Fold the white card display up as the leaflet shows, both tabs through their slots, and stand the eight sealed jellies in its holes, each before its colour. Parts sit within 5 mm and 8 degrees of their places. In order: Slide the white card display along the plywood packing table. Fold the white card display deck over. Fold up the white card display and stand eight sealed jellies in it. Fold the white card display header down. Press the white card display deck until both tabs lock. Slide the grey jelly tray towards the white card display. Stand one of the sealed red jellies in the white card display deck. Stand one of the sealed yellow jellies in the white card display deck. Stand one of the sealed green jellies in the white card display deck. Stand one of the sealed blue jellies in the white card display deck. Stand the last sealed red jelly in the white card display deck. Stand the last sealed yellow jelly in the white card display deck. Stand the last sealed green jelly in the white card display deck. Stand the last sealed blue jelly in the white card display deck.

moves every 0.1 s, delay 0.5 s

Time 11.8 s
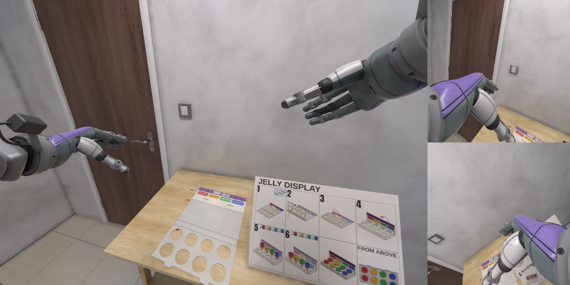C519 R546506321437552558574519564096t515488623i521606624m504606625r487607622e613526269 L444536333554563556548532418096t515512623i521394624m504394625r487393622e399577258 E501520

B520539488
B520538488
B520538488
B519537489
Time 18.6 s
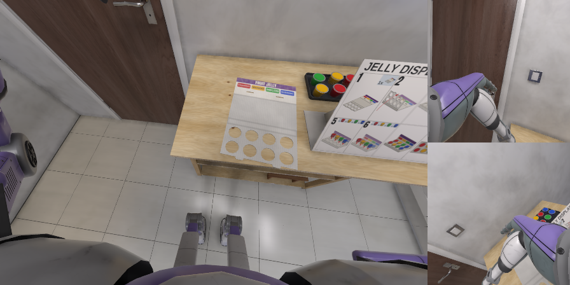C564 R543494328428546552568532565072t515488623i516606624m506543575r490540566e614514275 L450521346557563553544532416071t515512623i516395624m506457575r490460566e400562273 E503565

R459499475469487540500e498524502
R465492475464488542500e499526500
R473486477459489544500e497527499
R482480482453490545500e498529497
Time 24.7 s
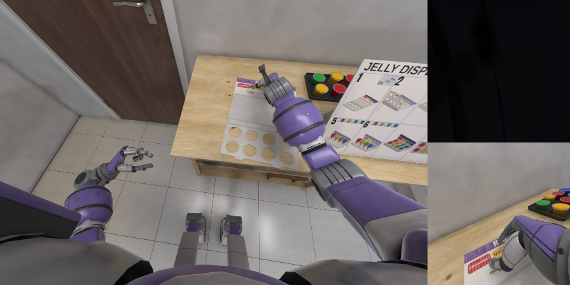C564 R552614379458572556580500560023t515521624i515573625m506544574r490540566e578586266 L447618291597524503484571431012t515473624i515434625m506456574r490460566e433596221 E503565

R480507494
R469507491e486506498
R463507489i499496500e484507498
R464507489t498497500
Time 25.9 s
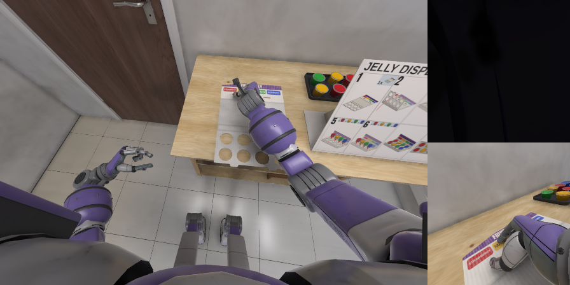C564 R530621373459571557580499560023t515521624i516574626m506544574r490540566e565590265 L447618291597524503484571431012t515473624i515434625m506456574r490460566e433596221 E503565

R463507489
R465507489t500497501
R474507492
R484507495
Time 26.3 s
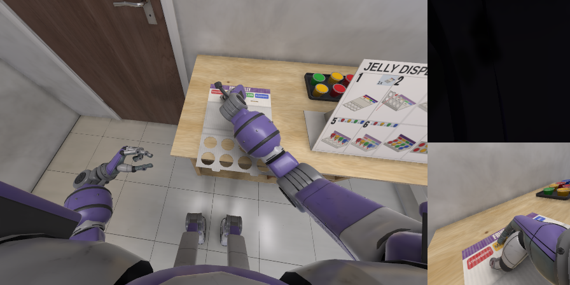C564 R515620370459571557580498560022t515521624i515573625m506544574r490540566e556592265 L447617291597524503484571431012t515473624i515434625m506456574r490460566e433596221 E503565

R491507497i498497500e498498503
R493505497t499494500i498499500e502497505
R496496497t499493500e504498504
R501486498498498501500t500492500i499500500
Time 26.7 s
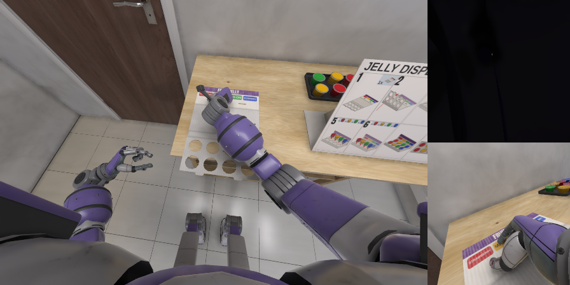C564 R502620366459571557580498560022t515522624i515573625m506544574r490540566e547592264 L447617291597524503484571431012t515473624i515434625m506456574r490460566e433596221 E503565

R516484500499492500500t500496500
R530489500499485500500t501501500i501502500
R538496500500481500500t500503500e557496496
R538497499500480501500t500503500e560490497
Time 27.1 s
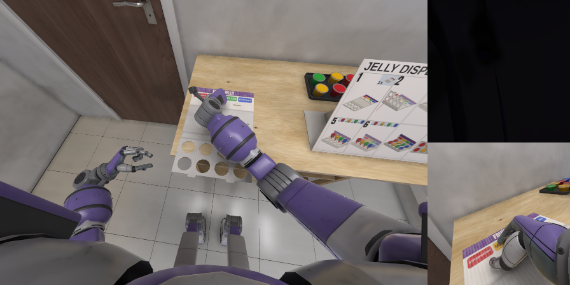C564 R498620365459571557580499560023t515521624i515573625m506544574r490540566e547591265 L447617291597524503484571431012t515473624i515434625m506456574r490460566e433596221 E503565

R537497499500480501500t500502500e558485499
R538496500500480500500e557480500
R539496500500480500500e555474502
R537497499500480500500e551468504
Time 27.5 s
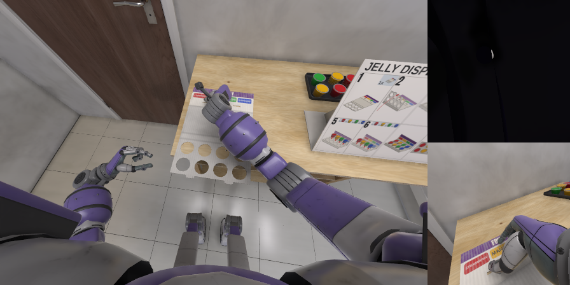C564 R506615364451572549571500571028t515516625i515574625m506544574r490540566e562591264 L447617291597524503484571431012t515473624i515434625m506456574r490460566e433596221 E503565

R537498499499480500500
R535497500499482501500
R525497501500489501500
R512499501
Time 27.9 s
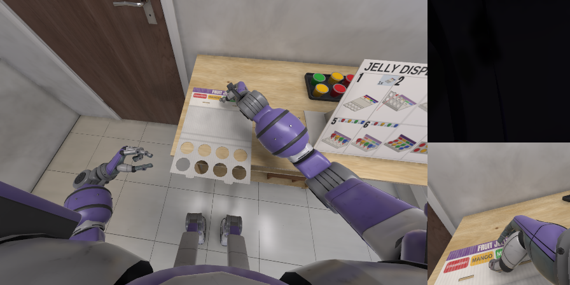C564 R521614363439572534548499588026t515518625i515575625m506544574r490540566e585583264 L447617291597524503484571431012t515473624i515434625m506456574r490460566e433596221 E503565

hold
hold
R499513504499495500500t500502500i500498500 L514510492500497500500e503498485
R499524508500492500500t501506499i501494499m500500499r500500499 L528519484500493500500e506495471
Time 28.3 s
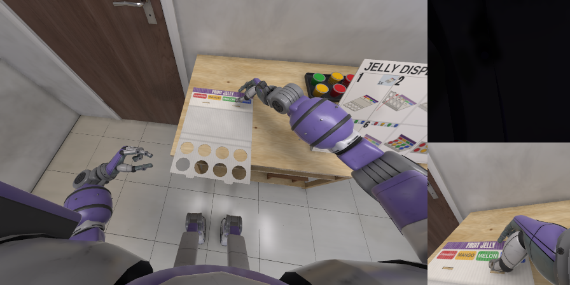C564 R535613362432572517524500597026t515518625i515575625m506544574r490540566e601570266 L447617291597524503484571431012t515473624i515434625m506456574r490460566e433596221 E503565

R501521508500494500500t500502500i500498500m499500500r500499500 L531518484500494500500e507494471
R502512504t500507499i500494499m500500499r500500499 L526509490500496500500e504495480
R501508501t499499500i499502500m500500501r500500501 L521503494e500496486
R500509499i500502500 L519501496t500498500i500501500e499496489
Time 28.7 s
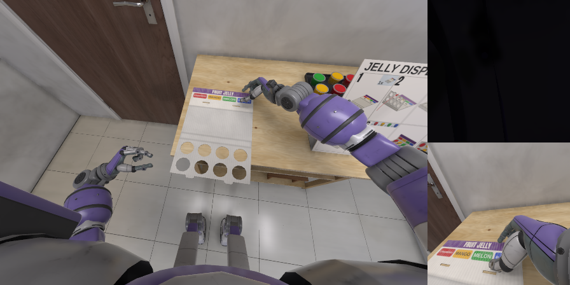C564 R536613362432572515522500598026t515518625i515575625m506544574r490540566e601568268 L447618291597524503484571431012t515473624i515434625m506456574r490460566e433596219 E503565

Rt498497500m500500501 L518501497t500495500i500503500e501498492
Ri499504501 L518500498e501498493
R499508499t496496501 L511500499t500496500i500503500
Ri498505502 L504498500t500496500i500503500
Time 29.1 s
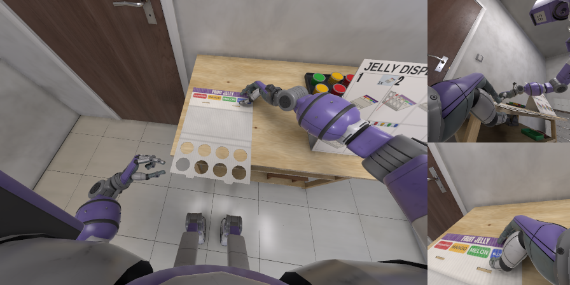C564 R536620365431571510515500599019t516523624i515570625m506544574r490540565e599567272 L459624285597524510490571430012t515473624i515434625m506456574r490460566e435594209 E503565

L500495501499500500500i500503500
Rt495496500i498507501 L500490501497500500500t500496500i500503500
R499509498499500499500i498508501 L500479503495500501500t499496500i500504500
Rt494496500i497509500 L501467505493500501500t500496500
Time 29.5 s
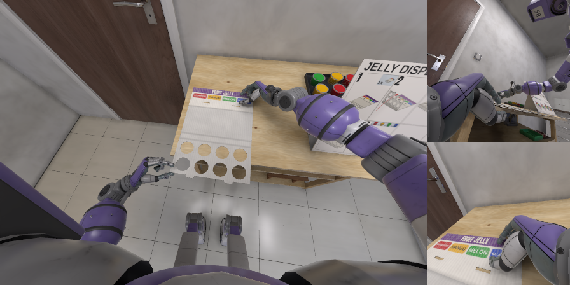C564 R536621365430571511515500599019t517522624i516570625m506544574r490540567e599567272 L467624284597524510490571430007t515468624i515437625m506457574r490460566e435593206 E503565

Ri497510501 L501455509490500501500t500496500i501504500
Rt494495501i497511501 L501447513488500501500t500495500i500504500
R499509498t493495501 L502444519487500502500t500501500e471484493
Ri497511501 L503445524486500502500i500504500e463484503
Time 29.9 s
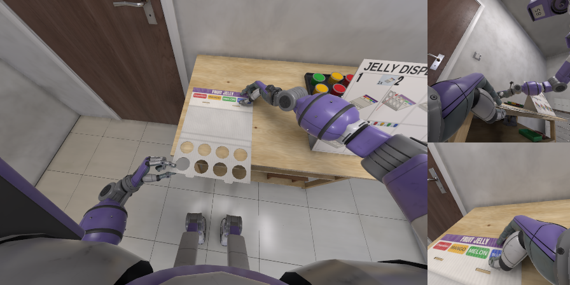C564 R536620365430571511515499599019t517522624i516569625m506544574r490540567e599567272 L467621284596525509489569428001t515465624i516440625m506457574r490460566e435591203 E503565

Rt493494500 L504449527486499501500t501492497i501506498e460485514
Ri498509500 L505452530485499501500t502477492i503517492m500500497r500500498
L505455534484499502500t504467485i505526485r500500497
Rt493494500 L505456539484499502500t505467483i506528483m500500497
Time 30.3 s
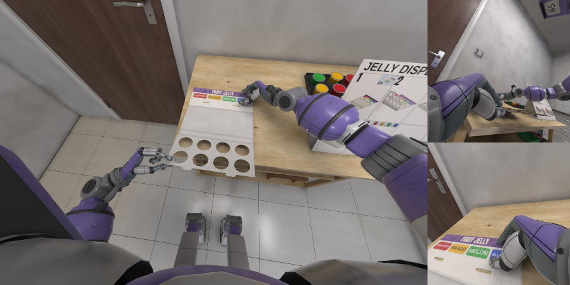C564 R536620366430571511515499599020t516522624i515571625m506544575r490540567e599567272 L468601288596528505487557419000t515461625i516444625m506457574r490460566e426586198 E503565

Rt493493500 L505461540485499502500t506468484m500500497r500500497
L505467539486499501500m500500497r500500497
Rt492493500i498506500 L505474536488499501500m500500497
L504481530490499501500m500500497r500500497
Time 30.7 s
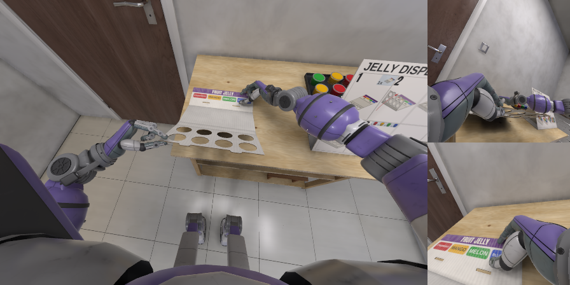C564 R536620366430571511515499599022t516522625i515573626m506544575r490540567e599567272 L469581299595532498486538409000t514459624i517448624m506456573r490460565e407578208 E503565

Ri498505500 L502489519494499501500
Rt492493500i499504500 Lm500500497r500499497
Rt497501500i500498500m500500499r500500499
Rt499507499i501492499m500500497r500500497 L500501501500500500500m500500497r500499498
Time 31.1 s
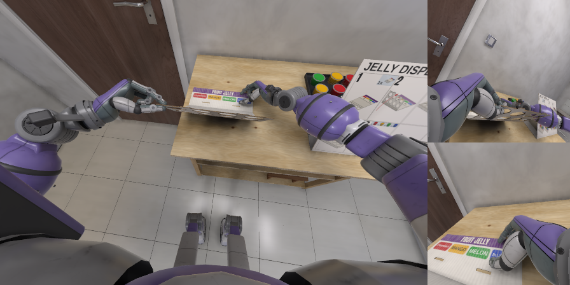C564 R536620366430571511515499599023t516521624i515575626m506544575r490540567e599567272 L472565314594534492485518403000t514459624i517449624m506456569r490460561e390565231 E503565

Rt500512498i502487498
Rt499513497i501486497m500500497r500500497
Rt498507498i500491498m500500497r500500497 L500500505499500500500m500499499r500498499
Rt497499500i499498500m500500497r500500497 L503496520494500501500
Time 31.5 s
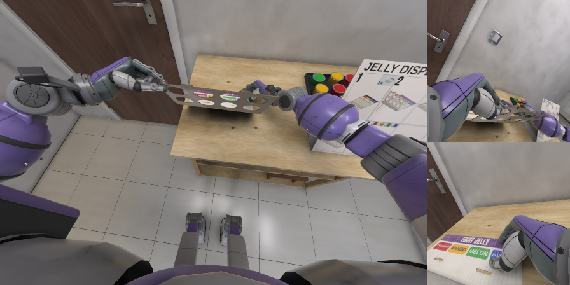C564 R536620366430571511515499599023t516521624i515575625m506544574r490540567e599567272 L473561320593534490485511402000t514459624i517449624m506456566r490459558e387560237 E503565

Rt498494501i499503501m500500497r500500497 L505493537488500502500e506500543
Rt498493502i499504502m500500497r500501498 L506500542484500503500e516512548
Rt498492501i499505501m500500499 L506512539482500503500e519514543
Rm500500501r500501501 L504524527482500503500
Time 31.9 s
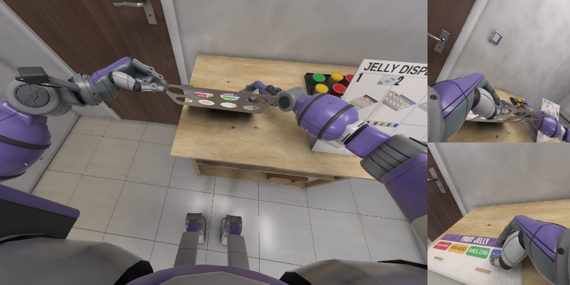C564 R536621365431571511515499599008t518531623i517566624m506544571r490540563e599567272 L473561320594534490485510402000t514459624i517449624m506456563r490458556e387560238 E503565

Rt497493501i498506501m500500503r500500502 L503531515483499503500
Ri498506501m500500503r500500503 L501536502485499503500
Ri498507502m500500503r500499503 L499536494487499502500
Rt497494501 L498537487488500502500
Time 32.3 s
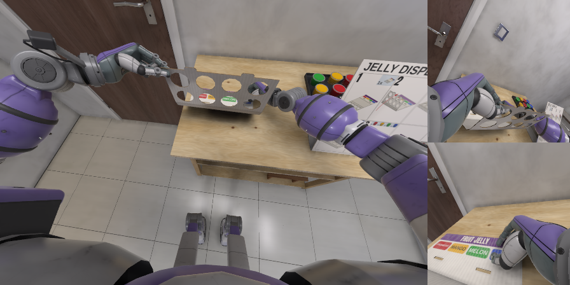C564 R536621365431571511515499599009t518530623i517564624m506544567r490541560e599567272 L475560333593534483485492402000t516459624i517449624m506455563r490457556e392562256 E503565

Rm500500502 L498535482489500502500
Rr500500501 L498528483490500502500
L498519488492500502500
Rm500500501r500500501 L499514495494500501500
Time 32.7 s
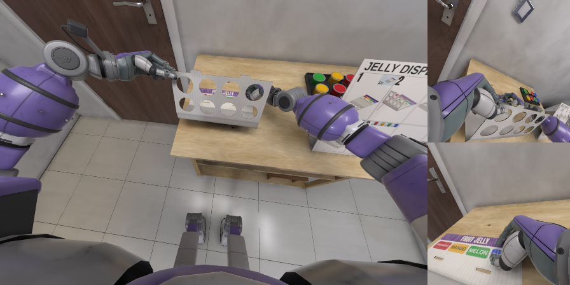C564 R536621365431571511515499599012t518527623i516565624m506544570r490541562e599567272 L475573338591532475486469406000t516459624i517448624m506455563r490457556e395564260 E503565

L500511501496500501500
L501512505495501501500
L502513507493501502500t503467483i505525485
L502516510491501502500i505526485
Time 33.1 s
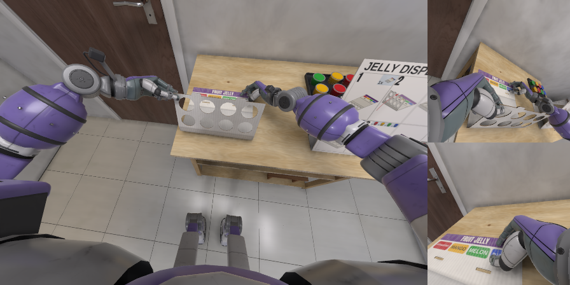C564 R536621365431571511515499599014t518526623i516565624m506543572r490540564e599567272 L474585331591530471487455412000t515459624i517448624m506455563r490457556e393565256 E503565

L503519513490500503500
L503521517490500503500
R500507498r500500501 L503522520490500502500
R500496498t498495501i499508501m500500501 L504522523490500502500
